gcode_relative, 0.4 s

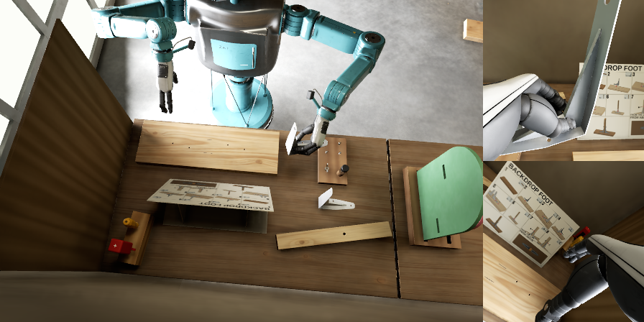R 517 -157 342, 0 0 -100, 100 0 0, 96, tips 15 -12 123, 21 106 124, 4 106 125. L 611 290 267, 23 -65 -73, -94 -34 0, 5, tips 15 -36 124, 20 -56 125, 3 -57 125. Base. Camera 1054 153 1294, -33 -4 -94, -14 99 1

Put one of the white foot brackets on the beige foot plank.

T2 G91 G1 X-13.8 Y-81.8 Z-46.4 A0.0 B0.1 C-5.1 S0.0
